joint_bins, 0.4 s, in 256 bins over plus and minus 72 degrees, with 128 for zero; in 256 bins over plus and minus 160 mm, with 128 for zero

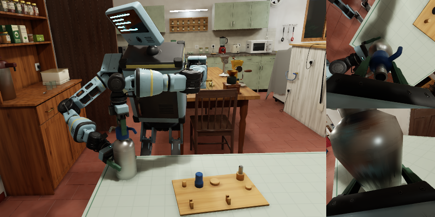R joints 69 46 -79 100 131 -11 101, 502 -60 64, 37 88 -30, 92 -39 0, 96. L joints 115 -1 -86 73 -89 94 -163, 499 -66 224, 0 1 -100, 83 55 0, 55. Torso joints 440. Base. Camera 1352 265 610, -94 -16 -31, -16 99 -4

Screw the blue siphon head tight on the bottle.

128 128 128 128 128 128 128 185 128 128 128 129 128 128 129 158 128 128 128 128
